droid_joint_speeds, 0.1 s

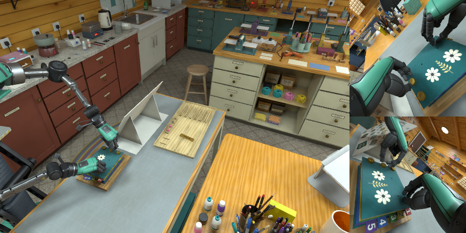R joints 28 14 -49 85 23 -31 5, 519 77 82, 32 28 -91, 66 62 42, 2, tips 15 39 125, 23 56 126, 6 56 126, -10 40 66, -21 39 60. L joints 63 60 -87 96 56 -35 25, 514 226 89, 2 2 -100, -91 41 -1, 12, tips 10 -34 123, 24 -64 126, 6 -57 124, -10 -41 56, -22 -41 51. Torso joints 352. Base. Camera 988 -568 977, -12 78 -61, 99 17 1

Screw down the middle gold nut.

[0.00, 0.00, 0.00, -0.01, 0.01, 0.00, 0.00, 0.86, 0.000, 0.000, 0.000, 0.000, 0.000, 0.000, 0.000, 0.000, 0.000, 0.000, 0.000, 0.000, 0.000, 0.000, 0.000, 0.09, -0.33, 0.05, -0.44, 0.25, -0.06, -0.27, 0.76, 0.028, 0.040, 0.009, -0.001, -0.018, 0.000, 0.000, -0.074, 0.009, 0.001, 0.006, 0.041, 0.007, 0.020, 0.021, 0.000, 0.000, 0.000, 0.00]
